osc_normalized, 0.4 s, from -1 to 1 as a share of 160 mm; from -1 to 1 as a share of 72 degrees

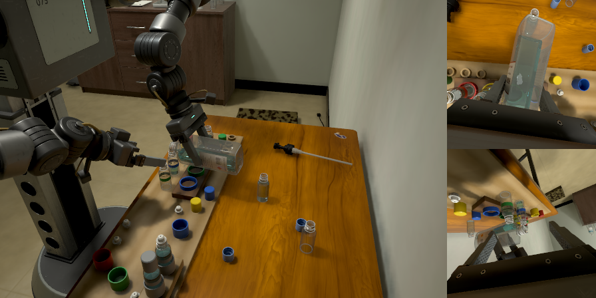R 387 -129 123, 33 75 -57, -91 41 0, 110. L 515 -61 101, 41 -4 -91, -10 -100 0, 59. Base. Camera 794 -728 590, -26 79 -55, 95 31 -2

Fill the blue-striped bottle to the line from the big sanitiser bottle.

[0.000, 0.000, 0.000, 0.000, 0.000, 0.000, -1.00, 0.000, 0.000, 0.000, 0.000, 0.000, 0.000, 0.04, 0.000, 0.000, 0.000]
